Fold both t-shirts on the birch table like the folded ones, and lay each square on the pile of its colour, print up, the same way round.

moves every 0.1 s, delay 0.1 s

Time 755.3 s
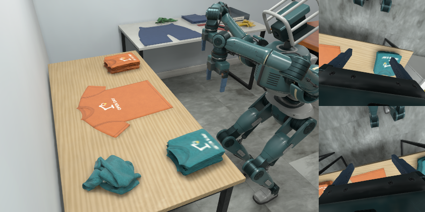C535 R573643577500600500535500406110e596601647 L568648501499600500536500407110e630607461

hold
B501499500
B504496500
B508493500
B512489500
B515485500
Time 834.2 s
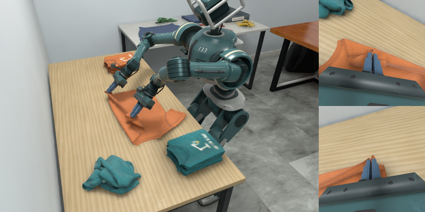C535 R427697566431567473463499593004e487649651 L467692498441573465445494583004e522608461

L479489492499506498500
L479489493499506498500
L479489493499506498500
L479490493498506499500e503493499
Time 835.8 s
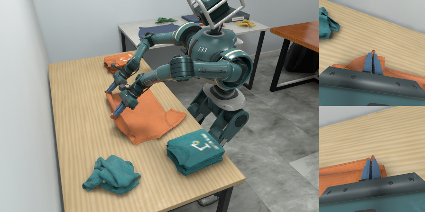C535 R427697566431567473463499593004e487649651 L450685492435570471456497590004e524606458

L521504508500495503500
L521507508500495502500e496502506
L521509509499496502500e494503508
L521509509499496503500e493506509
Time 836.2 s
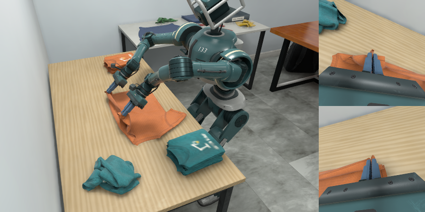C535 R427697566431567473463499593004e487649651 L461687496434567465449495586004e523607460

L520510508500495503500e493508508
L519509508500496503500
L512505505
R500500500
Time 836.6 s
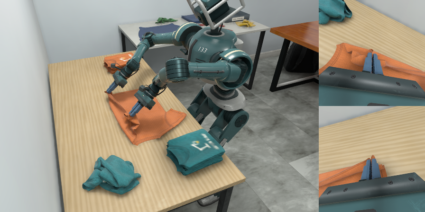C535 R427697566431567473463499593004e487649651 L468691499433564461445492583004e520610463

hold
hold
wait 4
R504501502501500499500 L508501503500500498500
R507502504501500498500 L515503507500501497500
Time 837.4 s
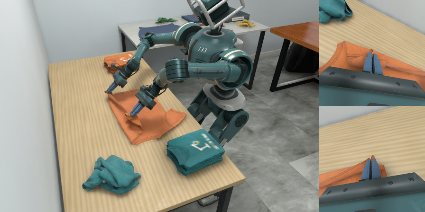C535 R427697566431567473463499593004e487649652 L468691499434564461445493583004e520610463

R508502504501500498500 L518503509501502497500
R508502504501500498500 L518504509501501497500
R508502504501500498500 L518504508501501497500e498498505
R508501504501500498500 L517503508501502496500e499497504
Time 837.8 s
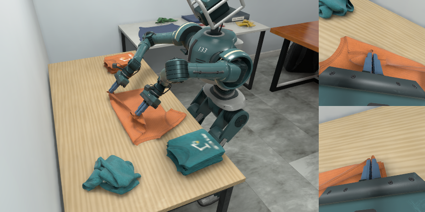C535 R431698568433570474463498593004e488648653 L476693503436568464446494584004e520611464

R505501503 L510501504
L503501501
hold
hold
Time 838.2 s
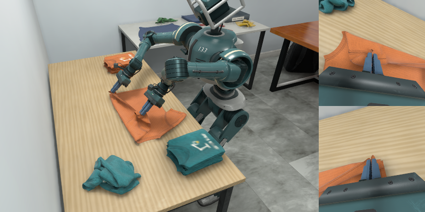C535 R432699569434571475463498593004e489648654 L480693505437570465447495585004e520610464

hold
R506501501502500497531 L507501502502502496531
R512502503503500494500 L515502505504504492500
R514501504502500493500 L517501506504504490500
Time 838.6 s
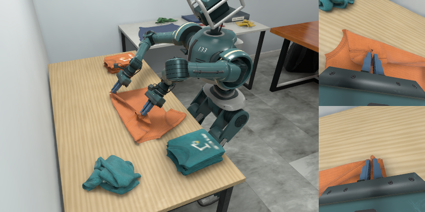C535 R434699569436573476463498593014e489648654 L482694506440573468449496586012e520610463

R513500506502501493500e500492503 L516500507504504489500
R514497506503501492500 L515499506504504490500
R515494506504501491500 L514497505504504490500
R515492507504500490500 L513495505504505490500
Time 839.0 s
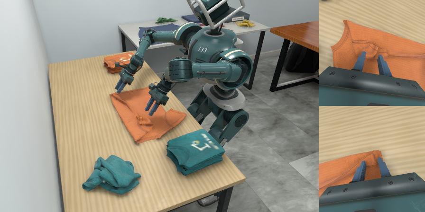C535 R441698572446582481463498593035e488644655 L490693509452585477455498589035e524608458

R516491507503500489500 L513493505504505490500e509490493
R516489507503501490500 L513493505503504490500
R516489507503501490500 L512492505503504491500
R516488507503501489500 L512493504503505490500
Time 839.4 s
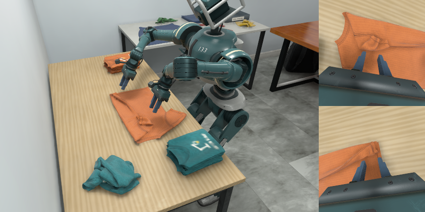C535 R449694575460590485464500593035e489641656 L496690511463592485461500592035e528604454

R515489507504501490500 L511493504503504491500
R509494504 L507496503502502495500
R503498501501500498500 L503499501501501498500
hold
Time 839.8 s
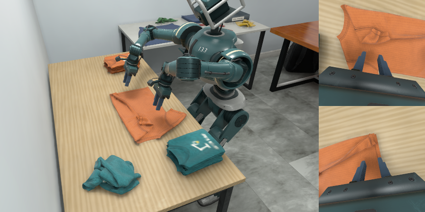C535 R453691577468594488465499594035e489639656 L499688512471595489465500594035e530603452

R499500500
hold
hold
R497501498502493500531 L497501498499507498540
R494501497504485499500 L495501497497514497540
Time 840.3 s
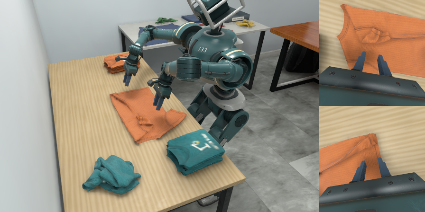C535 R453691577468594489463499593035e488639656 L499688512471595489466500594035e530603452

R493500496505483499500 L495502497497517496540
R494500497505483499500 L495501498498518496540
R494500497505483499500 L495501497498517496533e503498498
R493500496505483499500 L495502497497517496500
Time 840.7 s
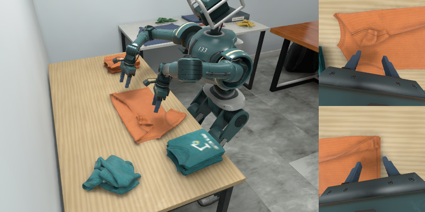C535 R450691576473596488441493580066e486639653 L497689511475596492492506600070e531603450

R493500496505483499500 L494502497497517496500
R494500497505483499500 L495502497497517496500
R494500497505483499500 L495501497498517496500
R493500497505483499500 L495501497498517496500
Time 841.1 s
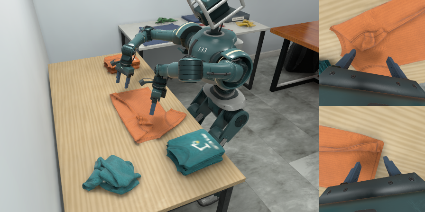C535 R447691574477597489424489564066e484639651 L494689509478597494515510598090e531603450

R493500497505483499500 L495502496497517496500
R494500497505483499500 L495502497497517497500
R494500497505483499500e494496492 L495501497498517497500
R494501497505483499500e494496492 L495501497498517496500
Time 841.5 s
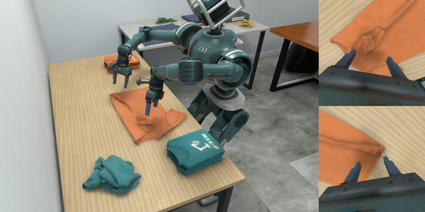C535 R444691573481598491410486541066e482639648 L492690508482598495541512591090e531605449

R493502497504483499500 L495503496497517496500e498501502
R494503498504483499500 L494505497498517496500e497502502
R494504498504483499500 L494505497499517497500
R494506497503483499500 L495507497499517497500
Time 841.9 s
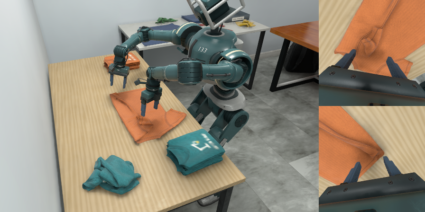C535 R441692572485599493402486514066e479637644 L490691507487599495563512576090e531606450

R494508498503483499500 L495508497499517497500
R495509498503483499500 L495508497500517497500
R495509498503483499500 L495509497500517497500
R495510498503483499500 L495510497500516497500
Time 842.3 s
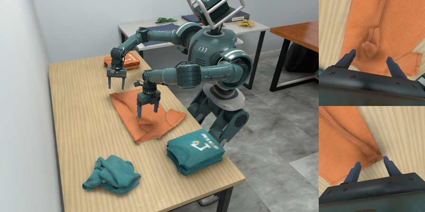C535 R438695571488599495402487484066e477639640 L487695505491600498584509554090e530610449

R496513498502484499500 L496513498499514497500
R497517499502487499500 L497517498499512498500
R498522500502493500500 L498522498500507499500
R499524499 L498524499
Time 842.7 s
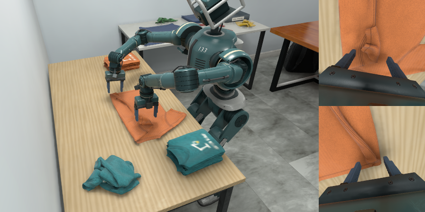C535 R437702570490599496408490463066e477641638 L486702504495600498593506536090e528616450

R499515500500500500500 L499516500
L500506500
hold
hold
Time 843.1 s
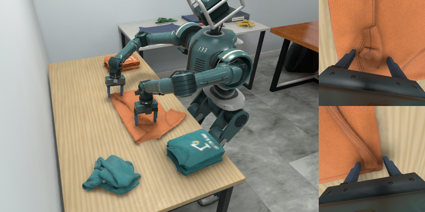C535 R436707570490599496408490462066e477643637 L485708504495600498593506536090e527618450

R502500501500500500460 L503500501500500500460
R504500502500500500460 L507499503500500500460
R505499502500500500460 L508499503500500500460
R506499502500500500460 L508500503500500500460e501495500
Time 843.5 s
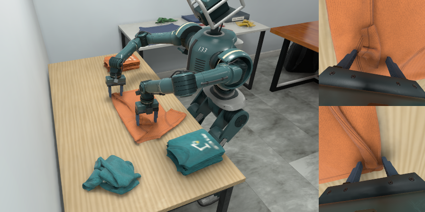C535 R438707571490599496408490462048e477643638 L487707505495600498593505536076e527618450

R505500502500500500460 L508500503500500500460
R505500501500500500490 L508500503500500500460
R505499502500500500490 L507500503500500500460
R505500502500500500490 L508500503500500500460
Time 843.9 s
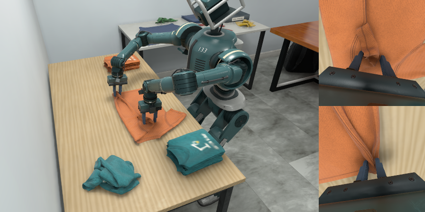C535 R440707571490599496408490462024e478643640 L491707506495600498593506536040e527616450

R505500502500500500490 L508500503500500500490
R505500502500500500493 L507500502500500500490
R503500501500500500494 L505500502500500500490
R501500500500500500494 L502500501500500500490
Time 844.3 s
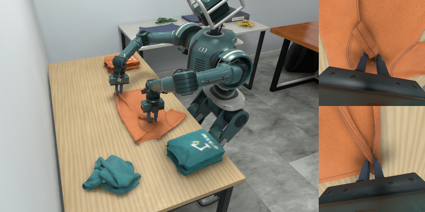C535 R442707572490599496408489462007e479643641 L494707507494600498593506536020e528616450

L500500500500500500492
L500500500500500500492
hold
R500500500500500500490
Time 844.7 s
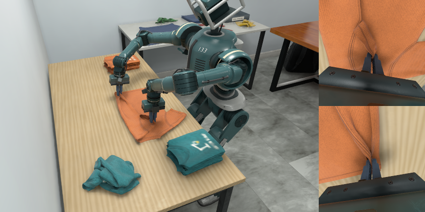C535 R442707572490599496408489462005e479643641 L494707507494600498593506536006e528616450

hold
hold
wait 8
R497496499 L492492497
R495491498 L484483494
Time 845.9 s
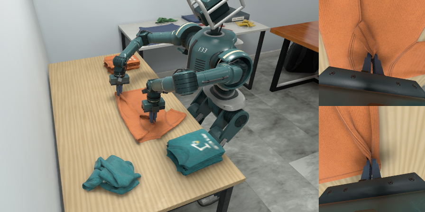C535 R442706572490599496408489462004e478642641 L494707507495600498593506536006e528616450

R494489498 L481479493499500501500
R494489498 L482480493
R494490497500500499500 L482480493
R494490497 L481480493500500501500
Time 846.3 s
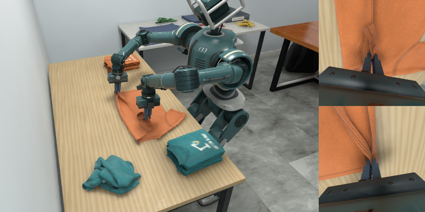C535 R439702571490599496408490462004e477641640 L486698504493600497593507536006e529612450

R493492497 L479483492499500503500
R492494497 L477487491498500503500
R491495497 L475490491498501503500
R491496497 L474491491499501504500e497496505
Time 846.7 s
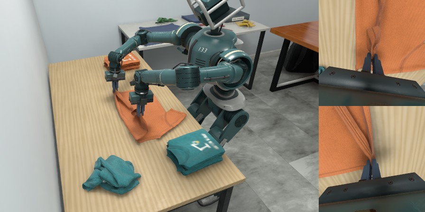C535 R437699570491600496408490462004e476640638 L477692501491599496593510536006e529610450

R491496497 L475491491499500504500
R491496497 L475491490499500504500
R491496496 L475491490499500504500
R491496496 L475492490498500504500
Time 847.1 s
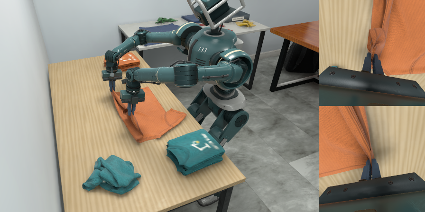C535 R432697568491600496408490462004e475639634 L465687496484599494592517535006e527610453

R490498497 L475497491498500504500
R490501496 L475503491499500504500
R489502496 L475508490499500504500
R489503496 L476512490498500504500
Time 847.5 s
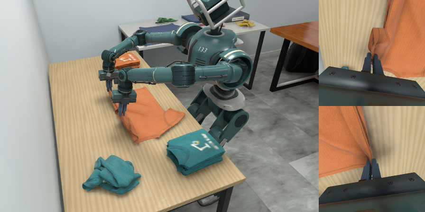C535 R428696567491600496408490462004e474639632 L455686492480598492591522534006e525611455

R489503496 L476513491498500504500
R489503496 L475512490499500504500
R489503495 L476512490499500504500
R489503496 L478512491499500504500
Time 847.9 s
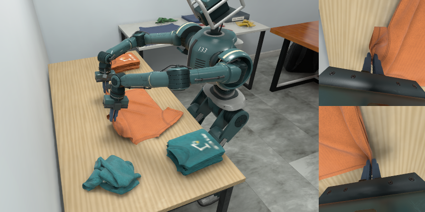C535 R423697565491600496408490462004e472640626 L443692487474596490590528534006e520619460

R493502498 L486507495
hold
hold
hold
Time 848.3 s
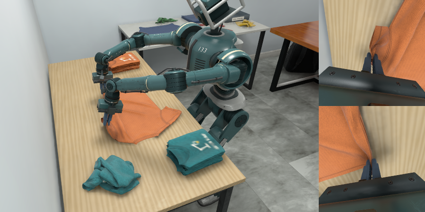C535 R420698564491600496408490462004e471640625 L438694486472595490589530534006e519621461

L500500499
hold
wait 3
R500504499502500495500
R499508499504500490500
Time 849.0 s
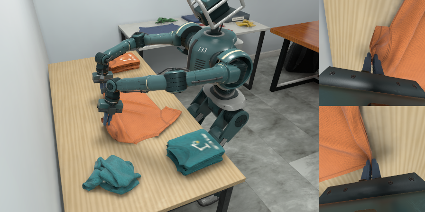C535 R420698564492600497408491462004e471640623 L438694485471595489589531534006e519621461

R499510499505500488500
R500509499505500487500
R500509499505500487500
R500508499505500489500
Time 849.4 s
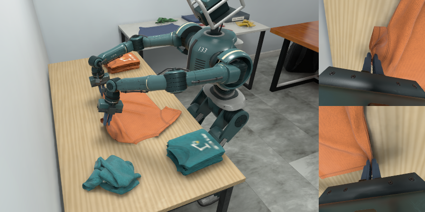C535 R420703564511599504408511462004e469642609 L438694485471595489589531534006e519621461

R500505500503500493500
hold
hold
hold
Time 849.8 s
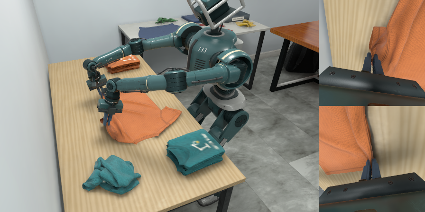C535 R420704563519598507410521463004e469642604 L438694485471595489589530534006e519621461

hold
R496502498499500502540
R491504497498500505540
R489505496498500506540
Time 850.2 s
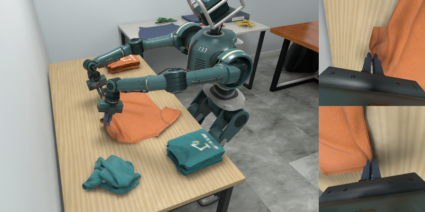C535 R418705563516599506409517462004e469642604 L438694485471595490589530534006e519621461

R489503496498501506540
R491499497498500507540
R492495498497500507540
R493492498497500507540
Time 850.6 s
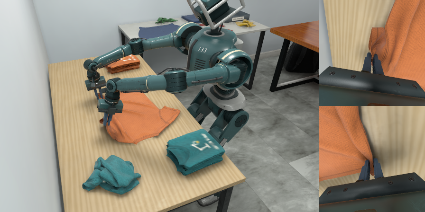C535 R414705561507600503408507462017e469642605 L438694485471595490589530534006e519621461

R495491497497500507539
R497490498498500505500
R499489500499500503500
R500489500499500503500
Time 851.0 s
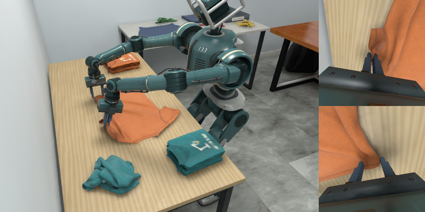C535 R412701561498600499407498462053e469641610 L438694485471595490589530534006e519621461

R500489500499500502500
R499489500499500502500
R500490500499500502500
R500490500499500503500
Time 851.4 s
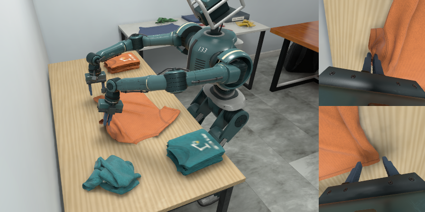C535 R412696561494600498407494462060e469639613 L438694485471595490589530534006e519621461

R500490500
R500494500499500501500
R500498500
hold
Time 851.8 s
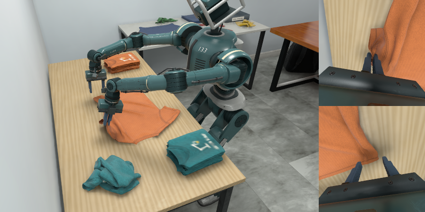C535 R412693561492600497408491463060e469637616 L438694485471595490589530534006e519621461

hold
R496506499501497498474
R493512498502495496500
R492515498503494496500
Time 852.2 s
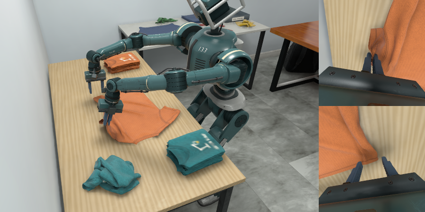C535 R411696560495600498409495459048e469638612 L438694485471595489589530534006e519621461

R493515499502494496500
R494515499501495497500
R495516499501497498500
R496517499501498499500
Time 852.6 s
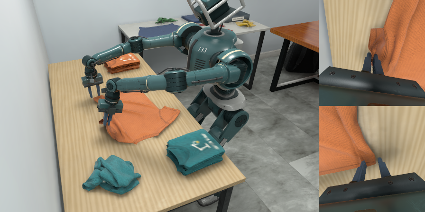C535 R408702560500600500412500452034e469641603 L438694485471595489589530534006e519621461

R498516499
R499509500
R500503500
hold
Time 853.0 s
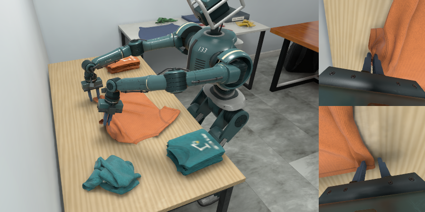C535 R407707560500600500413500452034e469643600 L438694485471595489589530534006e519621461

hold
R499500500
R498503499
R498505498
R499505499
R499504500
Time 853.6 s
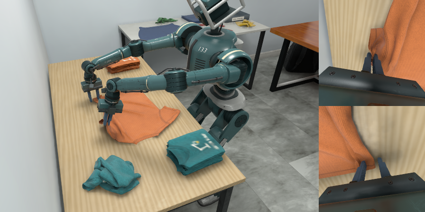C535 R406708559500600500412500452034e470643598 L438694485471595489589530534006e519621461

R500503500
hold
hold
R500503500
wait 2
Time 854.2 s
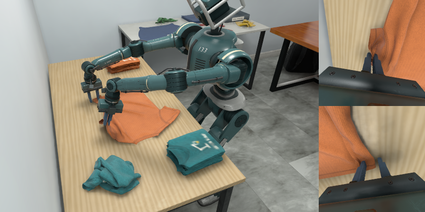C535 R406709559500600500412500452034e470643598 L438694485471595489589531534006e519621461

R501503501500500500466
R502503502
R503503502
R503503502
R504503503
